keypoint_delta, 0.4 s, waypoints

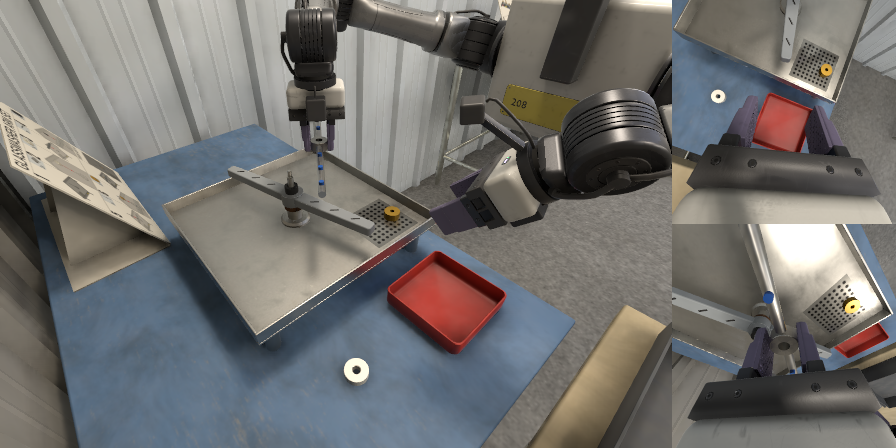R -41 283 576, 0 100 -1, 100 0 3, 31. L 151 274 357, -57 71 41, 58 0 81, 60. Camera 506, -2 64 76, 100 3 0

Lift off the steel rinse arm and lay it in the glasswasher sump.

R541557530517501491484500513 L500499500501501499500500500
